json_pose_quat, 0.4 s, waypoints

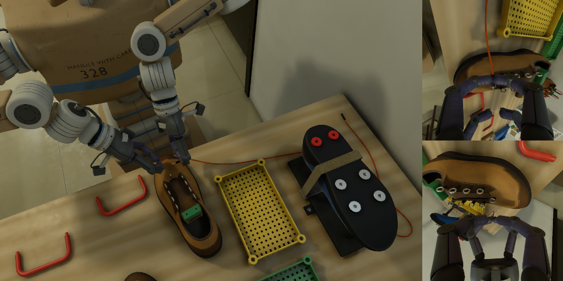R 456 10 116, 32 55 -77, -90 -9 -44, 13, tips 0 -15 130, 0 14 130. L 463 63 90, 50 -9 -86, 86 10 50, 0, tips 0 9 129, 0 -8 130. Base. Camera 802 30 794, -45 15 -88, 42 91 -5
{"right": {"position": [0.456, 0.010, 0.116], "rotation": [0.337, -0.736, 0.585, 0.050], "gripper": 0.013, "thumb": [0.000, -0.015, 0.130], "index": [0.000, 0.014, 0.130]}, "left": {"position": [0.463, 0.063, 0.090], "rotation": [0.222, 0.656, 0.706, 0.144], "gripper": 0.000, "thumb": [0.000, 0.009, 0.129], "index": [0.000, -0.008, 0.130]}, "base": [0.000, 0.000, 0.000]}

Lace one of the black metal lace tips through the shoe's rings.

{"right": {"position": [0.465, 0.015, 0.097], "rotation": [0.334, -0.734, 0.589, 0.047], "gripper": 0.012, "index": [0.000, 0.014, 0.131]}, "left": {"position": [0.468, 0.055, 0.083], "rotation": [0.152, 0.640, 0.723, 0.213], "thumb": [0.000, 0.003, 0.126], "index": [0.000, 0.004, 0.123]}}
